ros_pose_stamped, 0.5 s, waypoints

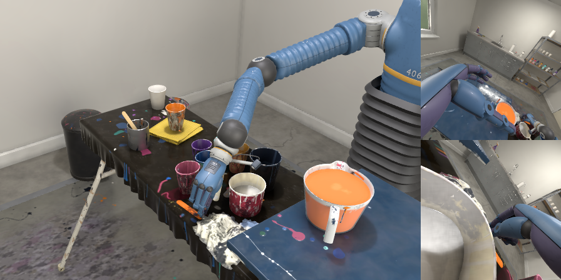R 1069 -56 19, 27 -2 -96, 89 39 24, 0, tips 14 30 144, 16 51 142, 5 35 82, -8 31 71. L 686 412 513, 57 -72 -40, -77 -63 5, 116, tips 15 27 139, 23 -111 142, 6 -111 142, -11 -111 137. Camera 1629 625 809, -55 -65 -53, -78 63 3
right_pose: {position: {x: 1.0692, y: -0.0565, z: 0.0193}, orientation: {x: 0.547, y: 0.826, z: 0.067, w: 0.117}}
right_gripper: {position: 0.0000}
right_thumb: {thumb_x: 0.0143, thumb_y: 0.0303, thumb_z: 0.1439}
right_index: {index_x: 0.0164, index_y: 0.0513, index_z: 0.1420}
right_middle: {middle_x: 0.0048, middle_y: 0.0347, middle_z: 0.0815}
right_ring: {ring_x: -0.0085, ring_y: 0.0313, ring_z: 0.0705}
left_pose: {position: {x: 0.6862, y: 0.4118, z: 0.5134}, orientation: {x: 0.761, y: -0.344, z: 0.487, w: 0.255}}
left_gripper: {position: 0.1162}
left_thumb: {thumb_x: 0.0151, thumb_y: 0.0268, thumb_z: 0.1388}
left_index: {index_x: 0.0231, index_y: -0.1109, index_z: 0.1422}
left_middle: {middle_x: 0.0060, middle_y: -0.1108, middle_z: 0.1421}
left_ring: {ring_x: -0.0105, ring_y: -0.1115, ring_z: 0.1375}

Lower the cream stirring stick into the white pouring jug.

right_pose: {position: {x: 1.0889, y: -0.0759, z: 0.0207}, orientation: {x: 0.547, y: 0.826, z: 0.067, w: 0.117}}
right_gripper: {position: 0.0004}
right_thumb: {thumb_x: 0.0145, thumb_y: 0.0309, thumb_z: 0.1431}
right_index: {index_x: 0.0162, index_y: 0.0514, index_z: 0.1420}
right_middle: {middle_x: 0.0051, middle_y: 0.0347, middle_z: 0.0812}
right_ring: {ring_x: -0.0084, ring_y: 0.0310, ring_z: 0.0711}
left_pose: {position: {x: 0.6862, y: 0.4116, z: 0.5134}, orientation: {x: 0.761, y: -0.345, z: 0.487, w: 0.254}}
